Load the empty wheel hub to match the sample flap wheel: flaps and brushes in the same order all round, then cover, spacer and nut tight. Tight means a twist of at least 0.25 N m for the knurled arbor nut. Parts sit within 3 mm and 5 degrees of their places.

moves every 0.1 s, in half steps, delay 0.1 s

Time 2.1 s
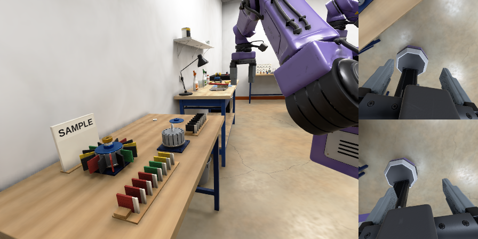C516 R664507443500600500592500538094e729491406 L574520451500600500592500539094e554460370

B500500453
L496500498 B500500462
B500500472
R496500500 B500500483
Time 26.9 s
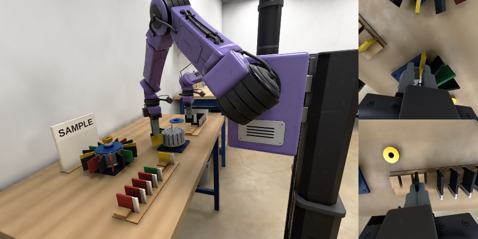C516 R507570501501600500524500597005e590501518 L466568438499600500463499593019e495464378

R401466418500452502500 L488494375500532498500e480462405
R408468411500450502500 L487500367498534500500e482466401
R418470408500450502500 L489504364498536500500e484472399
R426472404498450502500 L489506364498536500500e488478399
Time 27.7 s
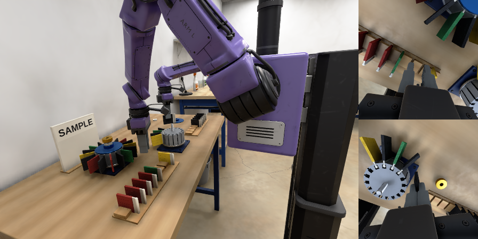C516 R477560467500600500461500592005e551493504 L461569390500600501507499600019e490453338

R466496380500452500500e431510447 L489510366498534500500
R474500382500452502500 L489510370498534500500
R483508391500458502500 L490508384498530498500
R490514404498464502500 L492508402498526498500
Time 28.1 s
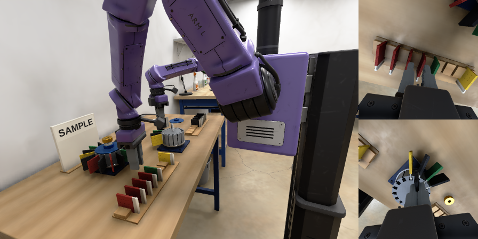C516 R472559448500600501439500579005e542494497 L459570369500600501525499597019e492454323

R496518432498476500500 L494506432498518500500
R499518460498486500500 L497504458e511508467
R499512484500494500500 L498500480496504500500
L499500492
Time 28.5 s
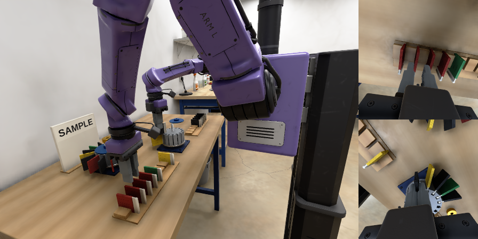C516 R471562436500600500428500569005e535496489 L458571358500600501535499594019e495457311

hold
L500500498500500500500
hold
hold
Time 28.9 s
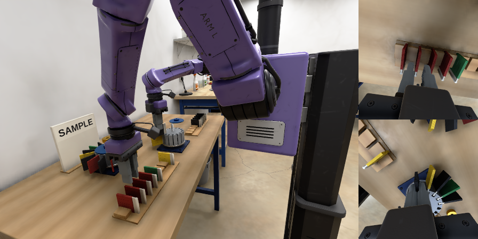C516 R471563436500600500428500569005e535496489 L458571357500600500536500593019e495457311

R502502500 L500504500
R502506500498500502500e500512506 L498508500
R500512500 L498514500
R500514500500500500500 L498518500
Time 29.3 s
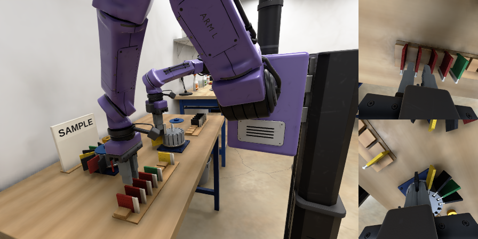C516 R471563436500600500428500569005e535496489 L458572357500600500536500593019e495457311

R500514500 L500524500
R500514500 L500526500
R500514500 L500526500
R500518500 L500524500
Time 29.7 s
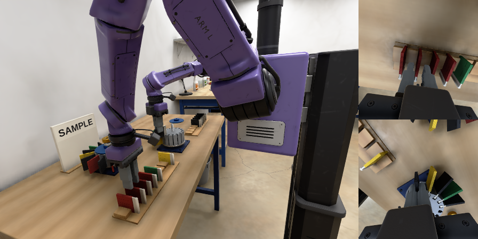C516 R471566436500600500428500569005e534498490 L458577357500600500536500593019e491458314

R500522500 L500524500
R500528500 L500522500
R500532500 L500518500
R500534500 L500514500
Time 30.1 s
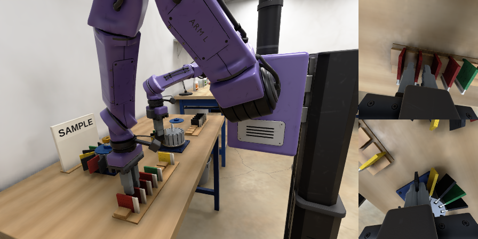C516 R471571436500600500428500569005e534500489 L458581357500600500536500593019e488459316

R502532500e496520500 L502510500
R502526500e498520502 L502508500
R502518500
R500512500 L500502500
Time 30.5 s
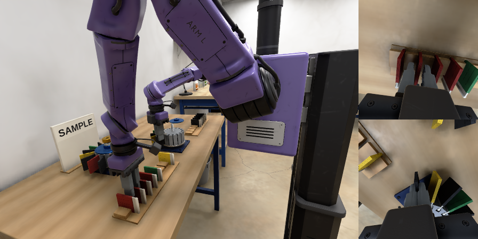C516 R471576436500600500428500569005e533504490 L458582357500600500536500593019e487460317

hold
R500504500500500500514 L500500500500500500481
hold
hold
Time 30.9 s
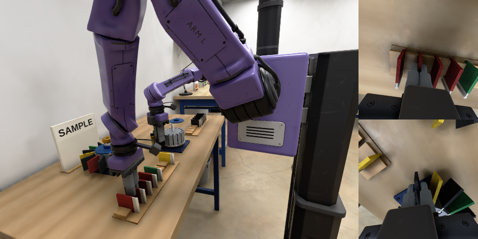C516 R471577436500600500428500569019e533504490 L458582357500600500536500593005e487460317

hold
R500496500 L500496500
R500476500 L500478500
R500452500 L500456500e528486474
R504430506500502500500 L500438502e541482466
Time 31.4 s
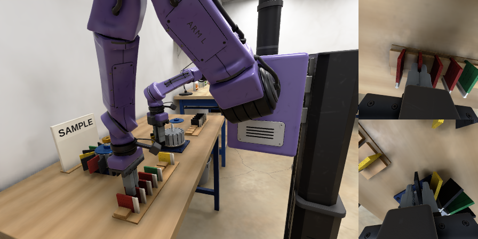C516 R471576436500600500428500569019e533503490 L458582357500600500536500593005e488460316

R511422517500506500500 L502430504500498500500e549474482
R528424544500520500500 L508432519500488500500e556448542
R544432575500532500500e565458555 L514436545498474500500e568424617
R563452607500544500500e588466573 L521448581498454500500e563432649
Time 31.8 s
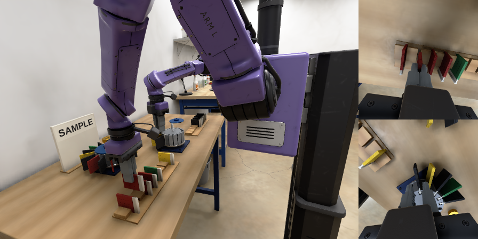C516 R474561440500600500433500574019e540494495 L458569359500600501532500595005e499450320

R575472628500552498500e603478578 L527458612500436500500e552456640
R581494634500556498500e613490577 L535470630502424500500e540478619
R581510632500558498500e616502569 L535478634502418500500e535490611
R579524630500558498500e617514561 L537486633502418500500
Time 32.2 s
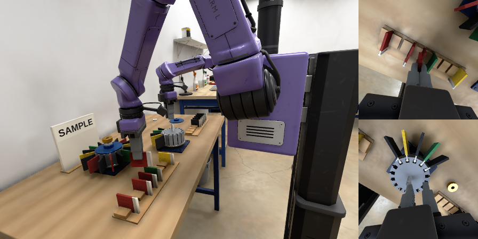C516 R487557462499600500458500591019e560491508 L463561378499600499494501600005e508444344

R581530632500558498500e621522552 L537488637502418500500
R581536636500558498500e620530542 L538490641504418500500
R581540636500558498500e617536532 L538494641502416500500e519520581
R579540634502558498500e612540523 L537498637502416500500e501524566
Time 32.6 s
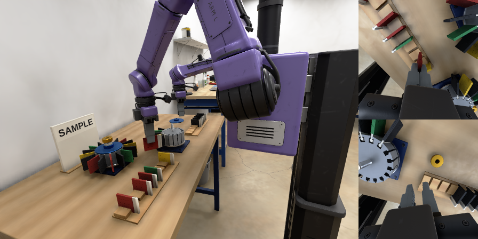C516 R501562485499600499493501600019e581496517 L470559402499600499446500584005e515447363

R577538626502556498500 L535502630502420500500e489528557
R570534613502550498500 L532508616504430500500e486528553
R560532595502542498500 L526516598504440500500e482530548
R542524569502530498500 L520518571502458500500e483524536
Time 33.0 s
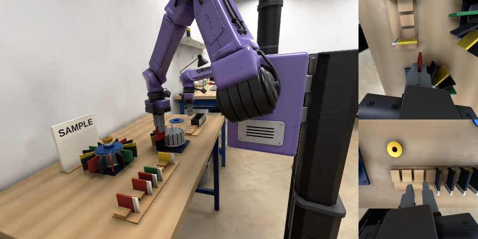C516 R514568507499600499525501597019e598503518 L476560424500600499414500551005e513451373

R526518542502518500500 L512518543502472500500e484520523
L504512520
R504504506
hold
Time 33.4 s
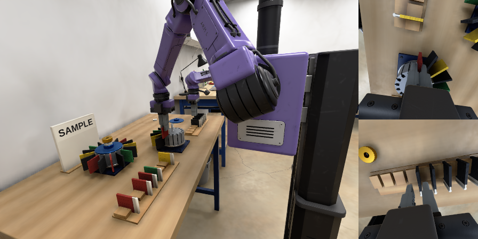C516 R518571514499600500536500593019e602505518 L478563432500600500407500536005e511454376

hold
hold
R500504500 L500502500
R500508500 L500506500498500500500e490504501
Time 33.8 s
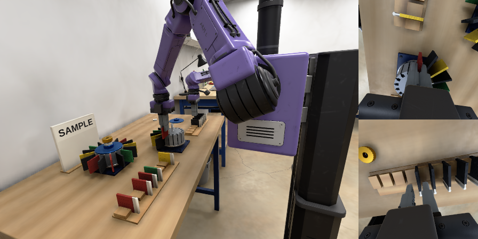C516 R518571514500600500536500593019e602505518 L478563432500600500407500536005e511454376

R500514500 L500510498e484504499
R500518500 L500514500500500500500e480506498
R500522500 L500514500
R500524500 L500514500
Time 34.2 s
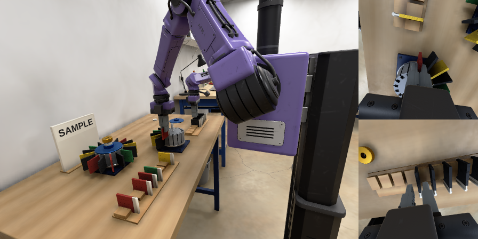C516 R518574514500600500536500593019e601506518 L478565432500600500407500536005e508455376

R500526500 L500514498
R500526500 L500516498
R500524498 L500522500
R500522498 L500528500
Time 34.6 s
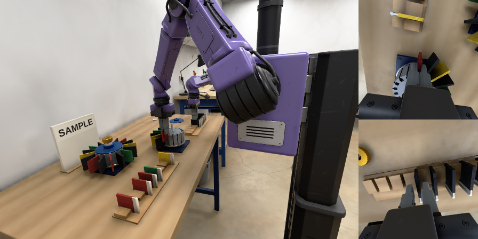C516 R518579514500600500535500594019e600506518 L478567432500600500407500536005e508456377

R500518500 L500532500e481514510
R500514500 L500534500e474516506
R500510500 L500532500e476516504
R500508498 L500526500e487514507
